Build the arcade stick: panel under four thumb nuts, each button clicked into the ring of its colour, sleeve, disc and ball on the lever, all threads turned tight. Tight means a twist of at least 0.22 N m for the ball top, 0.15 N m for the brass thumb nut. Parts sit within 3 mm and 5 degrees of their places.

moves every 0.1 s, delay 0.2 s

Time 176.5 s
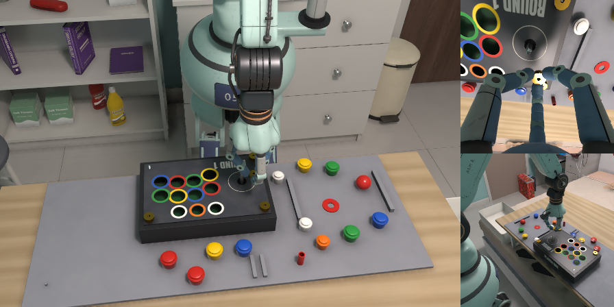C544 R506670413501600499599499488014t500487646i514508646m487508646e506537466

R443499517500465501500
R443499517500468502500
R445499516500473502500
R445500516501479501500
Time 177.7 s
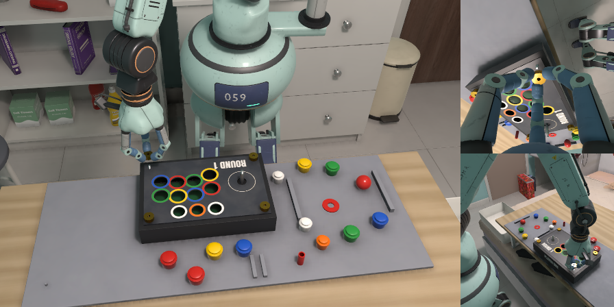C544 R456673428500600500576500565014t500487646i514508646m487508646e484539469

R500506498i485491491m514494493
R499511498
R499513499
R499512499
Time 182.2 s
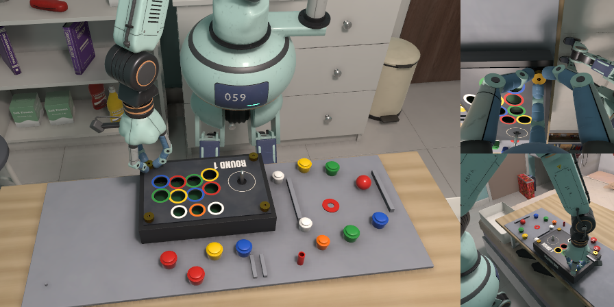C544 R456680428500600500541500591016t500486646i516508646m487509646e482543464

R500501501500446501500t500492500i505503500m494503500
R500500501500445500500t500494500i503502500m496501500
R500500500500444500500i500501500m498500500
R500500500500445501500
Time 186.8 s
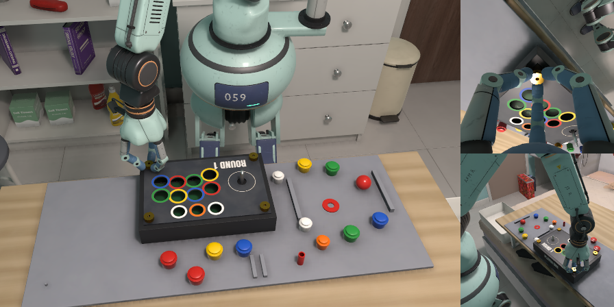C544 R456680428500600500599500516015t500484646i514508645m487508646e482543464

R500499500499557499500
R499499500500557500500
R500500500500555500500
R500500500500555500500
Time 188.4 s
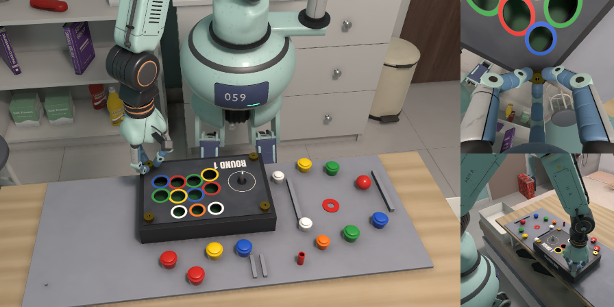C544 R456680428500600500400500504015t500484646i513508645m487507646e482543464

R500500500499556500500
R500499500500556500500
R500499499500557500500i488492493m513491492
R500499499499556500500
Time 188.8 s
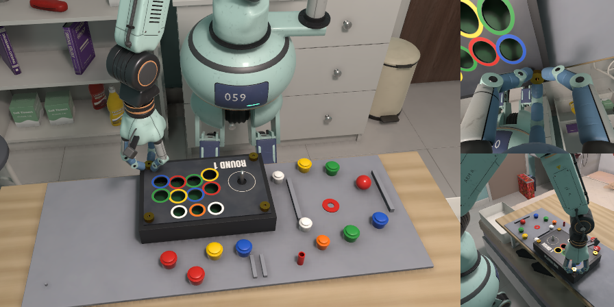C544 R456680428500600500436500577015t500484646i514508645m487507646e482543464

R500499500499555500500
R500499500500557500500
R500499499500552499500
R500499499500533500500
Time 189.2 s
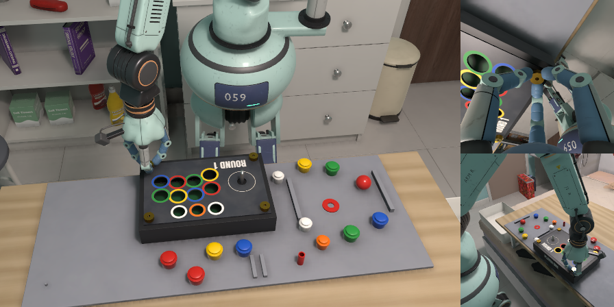C544 R456680428500600500514500599015t500484646i514507645m487507646e482543464

R500499500500512500500
hold
hold
hold
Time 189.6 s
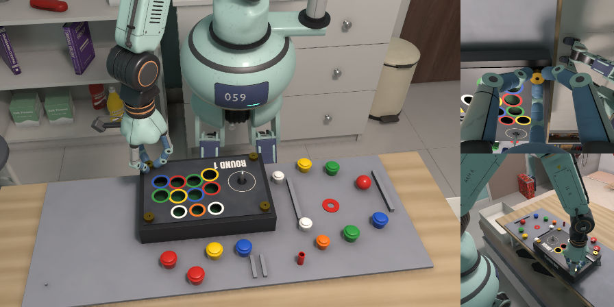C544 R456680428500600500542500591015t500485646i514507646m487508646e482543464

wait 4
Rt500506498i493496497m506495497
R499498500500497500500t500501500i499500500m501500500
R499498500500477500500t500498500i502501500m498501500
R500499500500456500500t500496500i504502500m497502500
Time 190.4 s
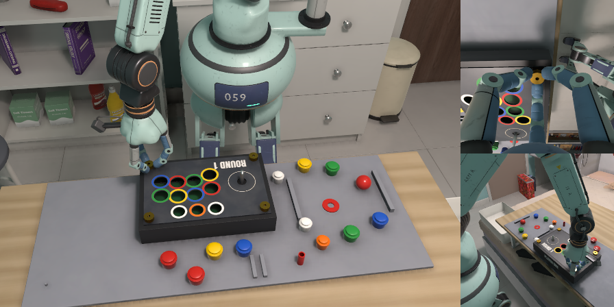C544 R456680428500600500541500591016t500484646i514508646m487508646e482543464

R500500500500446501500t500496499m497502499
R500501500500444501500
R500500500500443500500t500498500m497502500
R500500500500445500500i501501500
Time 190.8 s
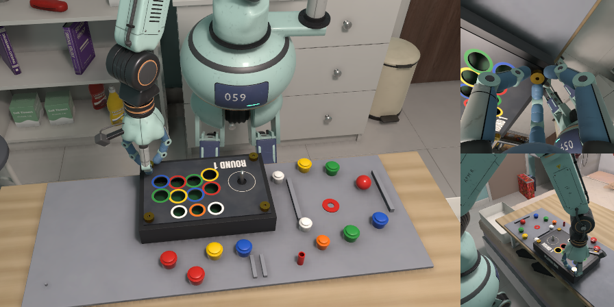C544 R456680428500600500468500595024t500480646i518510646m483510646e482543464

R500500500500445500500t500498501
R500500500501444500500
R500500500500445501500m499500500
R500500500500444501500i501501500
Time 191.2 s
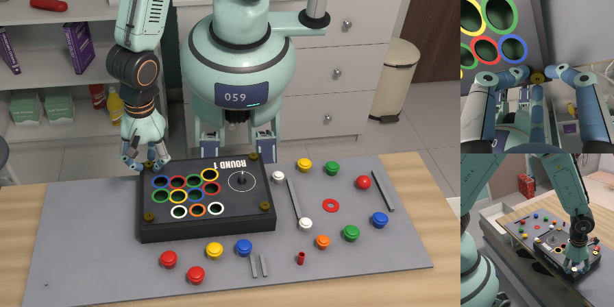C544 R456680428500600500409500541028t500478647i519510646m481511646e482543464

R500500500500444500500
R500500500501444500500
R500500500501444500500
R500500500500444500500
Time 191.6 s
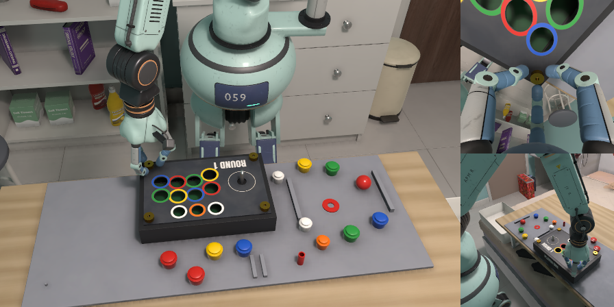C544 R456680428500600500409500460029t500478647i519511646m481511646e482543464

R500500500500444500500
R500500500500445500500
R500500500500445501500
R500500500500443501500
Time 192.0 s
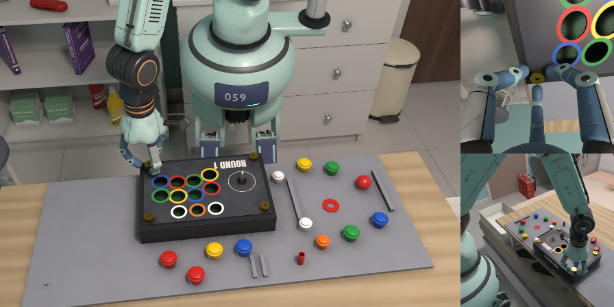C544 R456680428500600500468500405029t500478647i520511646m481511646e482543464

R500500500500443500500
R500500500501445500500
R500500500501444501500
R500500500500444501500
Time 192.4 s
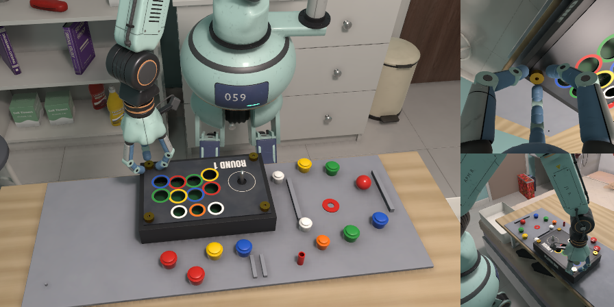C544 R456680428500600500549500413029t500478647i520511646m481511646e482543464

R500500500500443500500
R500500500500445500500
R500500500500444500500
R500500500500444501500
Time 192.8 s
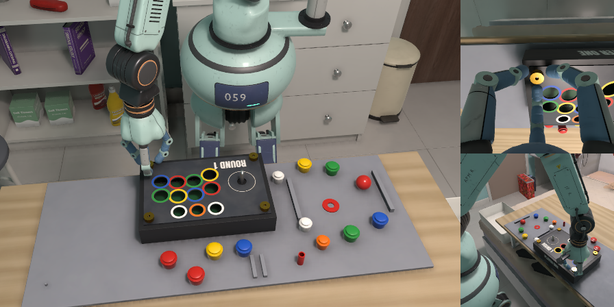C544 R456680428500600500598500478029t500478647i520511646m481511646e482543464

R500500500500445501500
R500500500500449500500
R500500500500468500500
R500500500500489500500
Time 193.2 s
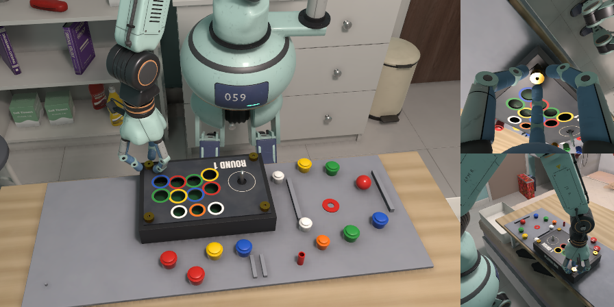C544 R456680428500600499583500556029t500478647i520511646m481511646e482543464

R500500500
R500500500500500500500
Rt500505500i497498500m504498500
hold
Rt500505500i497498501
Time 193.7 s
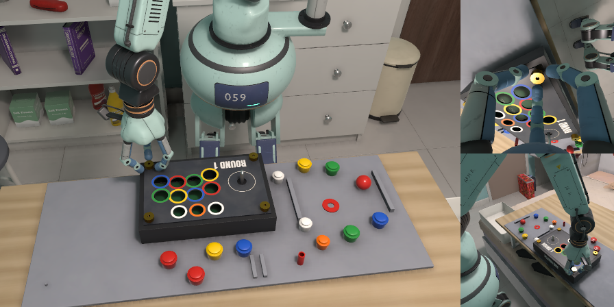C544 R456680428500600500577500564029t500478647i520511646m481511646e482543464

Rt500505500i496498500m504498500
Rt500505500i496498500m504498500
Rt500500499i495497500
Ri499500500m502499500
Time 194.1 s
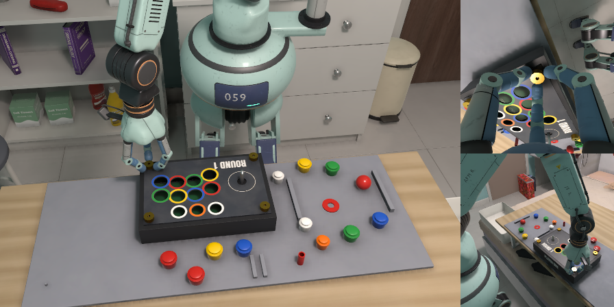C544 R456680428500600499577500564019t500483647i516509647m485509646e482543464

Rt500507497i494497497m505497497
Rt500512495i489494493m510494494
Rt500515494i485491491m515492491
R500500500500504500500m514492492
R500500500500523500500
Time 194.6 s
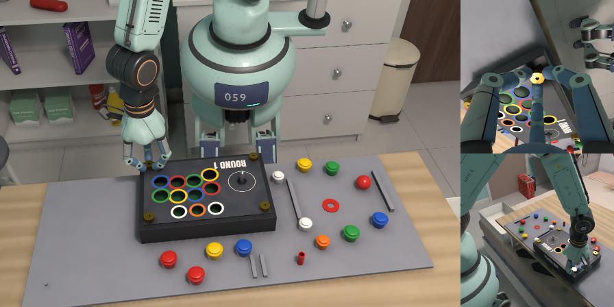C544 R456680428500600500577500564015t500485646i514508646m487508646e482543464

R500500500500543500500m514491492
R500500500500554500500m513490492
R500500500500556500500
R500500500500555499500
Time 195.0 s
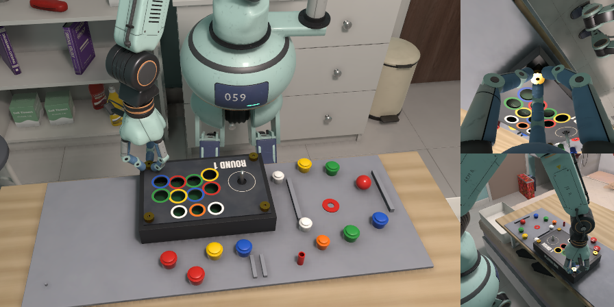C544 R456680428500600500597500525015t500485646i514507646m487508646e482543464

R500500500500557499500
R500500500500557500500i485493492
R500500500500555500500
R500500500499557500500
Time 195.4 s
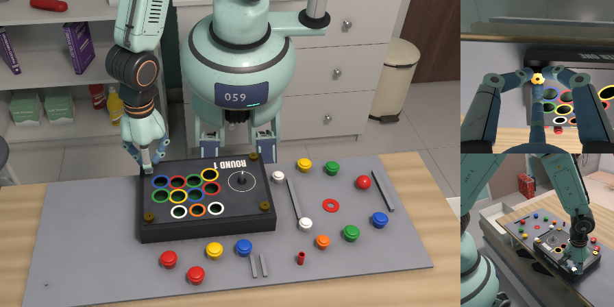C544 R456680428500600500584500446015t500486646i514507646m487508646e482543464

R500500500499556499500
R500499500500555499500
R500500500500557499500
R500500500500556500500
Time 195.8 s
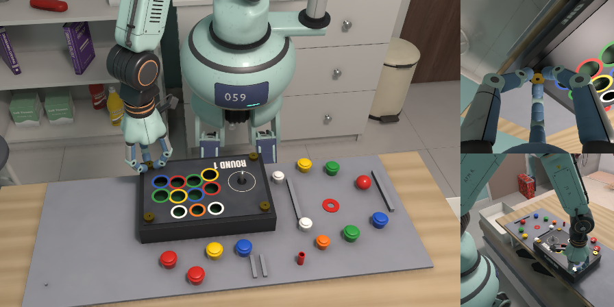C544 R456680428500600499516499401015t500486646i514508646m487508646e482543464

R499499500500555500500
R499500500500556500500t500512495i484493492m513489492
R499500500499556500500
R500499500499557500500
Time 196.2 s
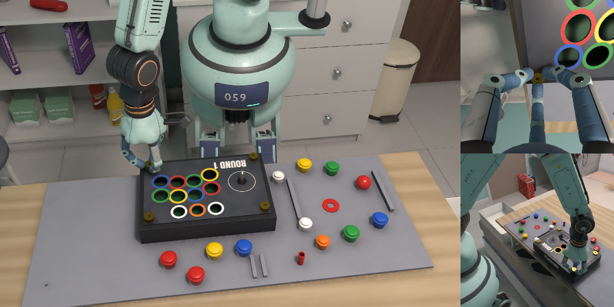C544 R456680428500600500438500421015t500485646i514508646m487508646e482543464

R500500500500557500500
R500500500500557499500
R499500501499556500500
R499500501499556500500
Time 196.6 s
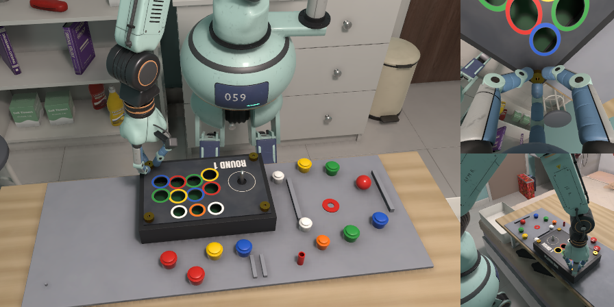C544 R456680428500600500400500493015t500485647i514508646m487507646e482543464

R500500501500556500500
R500500500500556500500
R500500500500557500500
R500500501500556500500
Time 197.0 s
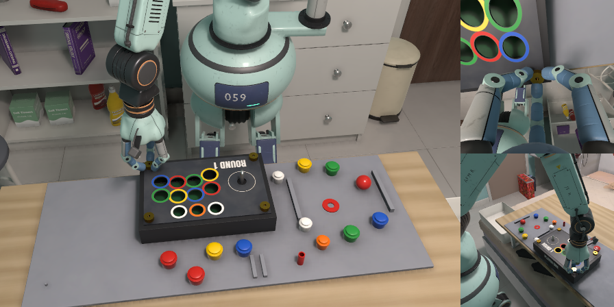C544 R456680428500600500428500570015t500485647i514508646m487507646e482543464

R500500501500557500500
R500500500500556500500
R500500500500553500500
R500499500500533500500
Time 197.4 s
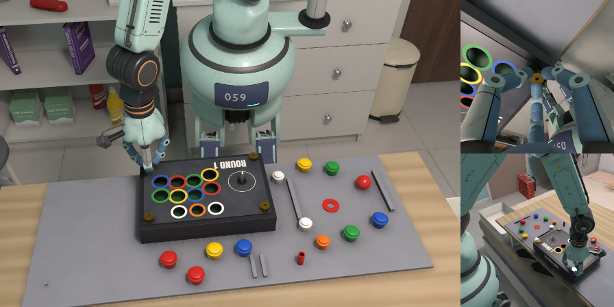C544 R456680428500600500504500600015t500485647i513508646m486507646e482543464

hold
Rt500511495i488495494m512492493
R500500500500500500500t500509496i490496495m510493494
Rt500507497i492497496m508495496
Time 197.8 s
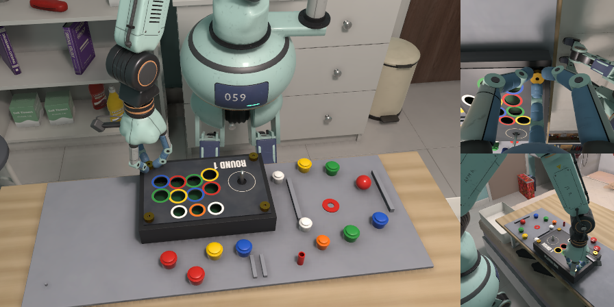C544 R456680428500600500542500591015t500485647i513508646m486507646e482543464

Rt500502499i497499499m503498499
R501500501500496500500t500499500i501500500m499500500
R501500501500477500500t500497500i503501500m497501500
R500500500500456500500t500495500i504502500m496502500
R500500500500446500500t500493499i506503500m494504500
R500500500500444500500t500495499i503502500m497503500
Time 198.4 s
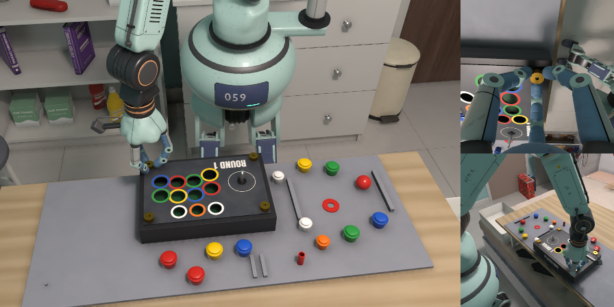C544 R456680428500600500529500596019t500482648i515509647m485508647e482543464

R500500500500444500500t500498499
R499500500500444501500
R499500500500444501500t500501500
R500500500500445500500
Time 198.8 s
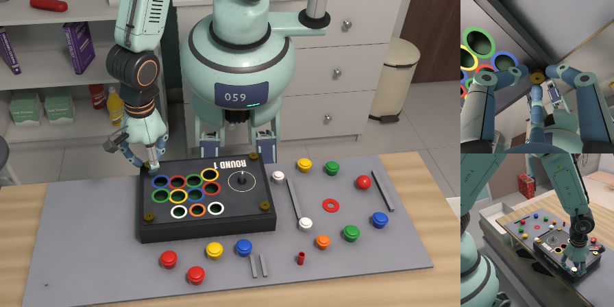C544 R456680428500600500441500581029t500477646i519511647m481511647e482543464

R500500500501445500500
R500500500501444500500
R500500500500443500500
R500500500500444500500
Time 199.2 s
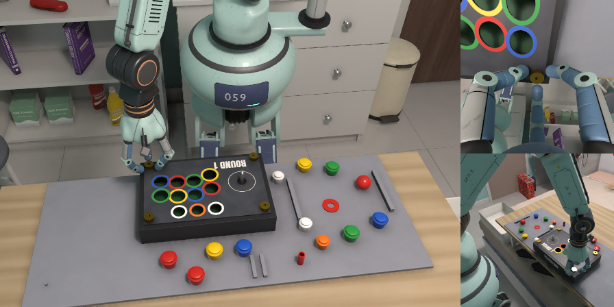C544 R456680428500600500401500511029t500478646i519511647m481511647e482543464

R500500500500444501500
R500500500500444500500
R500500500500444500500
R500500500500445500500
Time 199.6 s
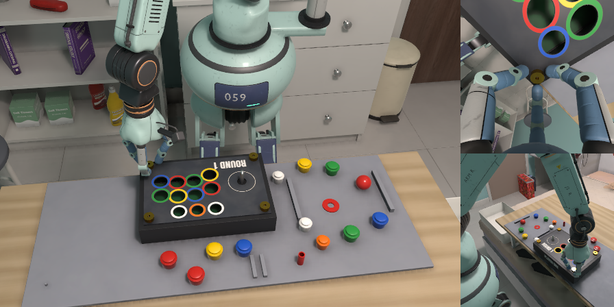C544 R456680428500600500425500433029t500478646i519511647m481511647e482543464

R500500500500443501500
R500500500500444501500
R500500500501444500500
R500500500501444500500
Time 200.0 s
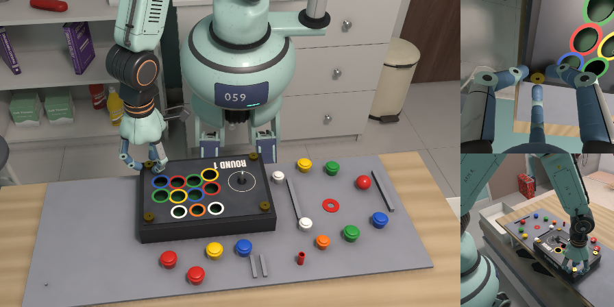C544 R456680428500600499499499400029t500478646i519511647m481511647e482543465

R500500500500444501500
R500500500500445501500
R500500500500444500500
R500500500500444500500
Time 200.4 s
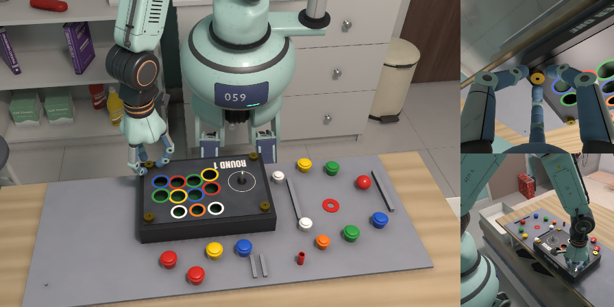C544 R456680428500600500566500425029t500478646i519511647m481511647e482543464

R500500500500444501500
R500500500500443501500
R500500500501444500500
R500500500501447500500
